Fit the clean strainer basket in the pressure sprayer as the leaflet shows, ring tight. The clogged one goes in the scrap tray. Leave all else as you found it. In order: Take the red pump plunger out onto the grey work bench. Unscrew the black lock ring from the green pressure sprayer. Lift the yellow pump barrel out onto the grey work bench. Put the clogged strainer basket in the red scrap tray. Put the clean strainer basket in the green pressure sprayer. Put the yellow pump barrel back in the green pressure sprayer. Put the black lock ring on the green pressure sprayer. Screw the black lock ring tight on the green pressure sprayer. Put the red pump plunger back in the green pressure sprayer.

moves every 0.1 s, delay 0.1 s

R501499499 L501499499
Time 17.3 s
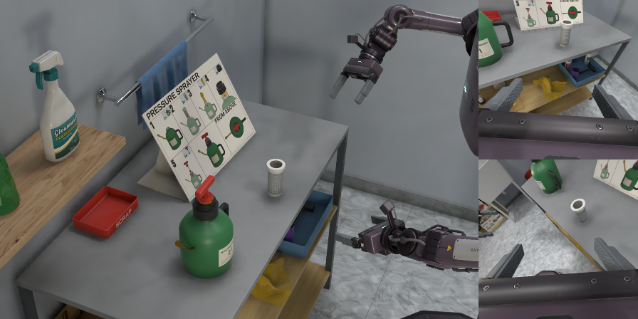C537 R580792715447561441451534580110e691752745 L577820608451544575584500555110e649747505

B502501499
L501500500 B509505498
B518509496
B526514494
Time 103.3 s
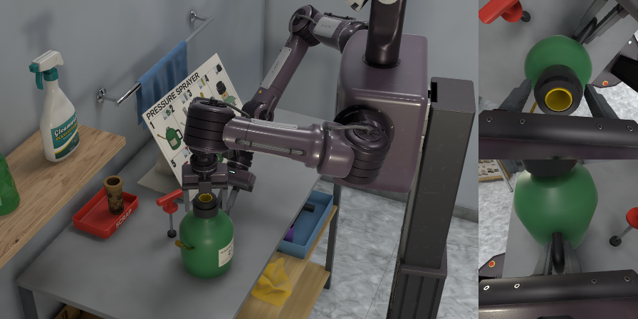C537 R491834636468567433410500543016e553735722 L482813617501600500597499526082e489709551

L501500499500446501500
L501499498500446500500
L501500498500446500500e499511497
Re496499498 L501500499500446500500e500502502
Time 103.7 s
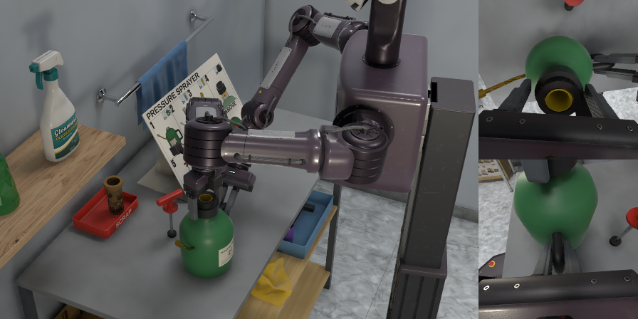C537 R491834636468567433410500543016e553735721 L482813617501600500546500589082e488715549

L501499499500447500500
Re498502499 L501499499500447500500e500501502
L501500499499446500500e500498504
L501500499499446500500e500498504
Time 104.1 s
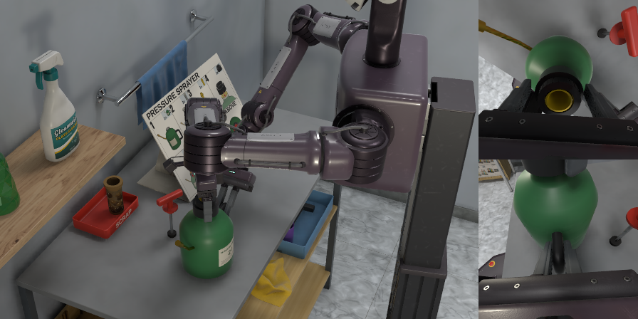C537 R491834636468567433410500543016e553735722 L482813617500600500465500594082e488715549

Re498501498 L501499499500446500500e500500501
L500499499500446501500e500500501
L501500498500446500500e500501500
L501499499500446500500e500501501
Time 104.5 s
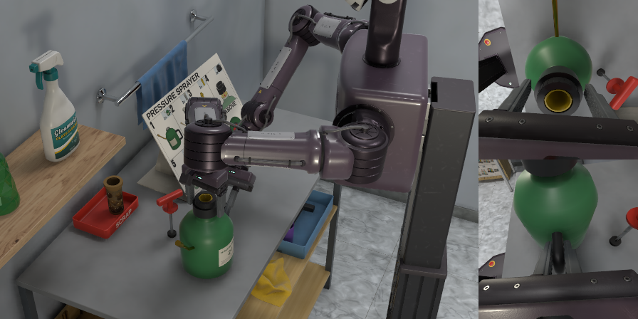C537 R491834636468567433410500543016e553735722 L482813617500600500407500537082e488715549

Re498499499 L500499499500446500500e500501501
L501500499500447500500e500501501
Re498501499 L501500498500446500500e500502501
L501499499500446500500e500500501
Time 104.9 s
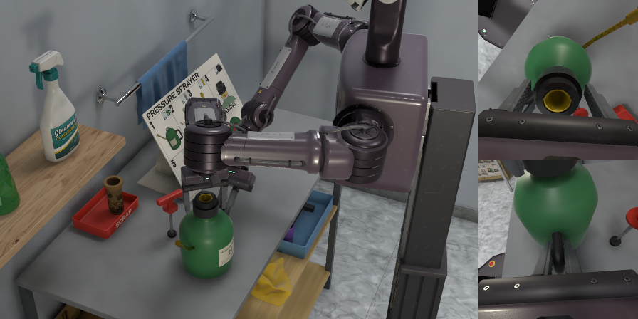C537 R491834636468567433410500543016e553735721 L482813617500600500410500457082e488715549

L501499499500446500500
L501499499500450500500e499509499
L501500498500470500500
L500499498500490500500
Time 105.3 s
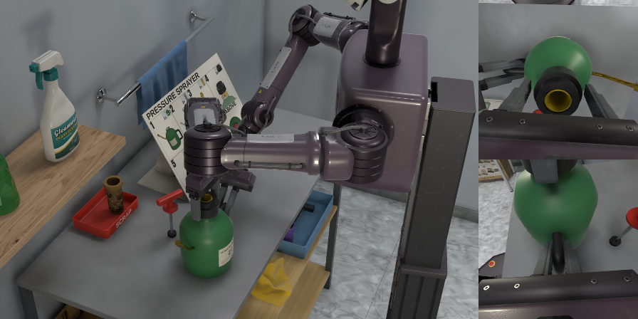C537 R491834636468567433410500543016e553735722 L482813617500600500465500406082e488718548

hold
L501500499
hold
hold
L501499499
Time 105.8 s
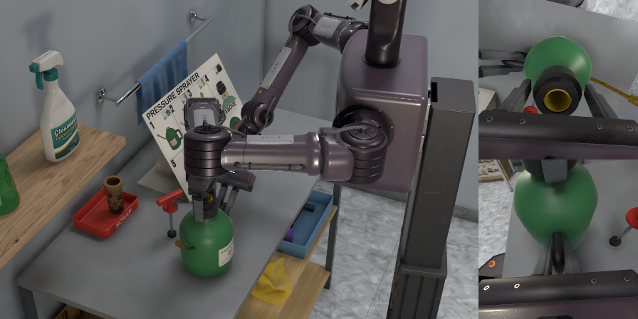C537 R491834636468567433410500543016e553735722 L482813617501600500468500405082e488718548

L502499500500500500460
L502499500500500500460
L501499499500500500460
hold
L500499499500500500460
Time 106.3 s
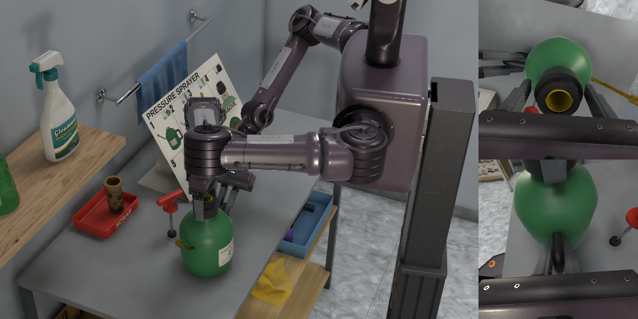C537 R491834636468567433410500543016e553735722 L482813617501600500468500405073e488718549

L500499499500500500460
L501499499500502500490
L501499499500515500490
L501499499501529500490
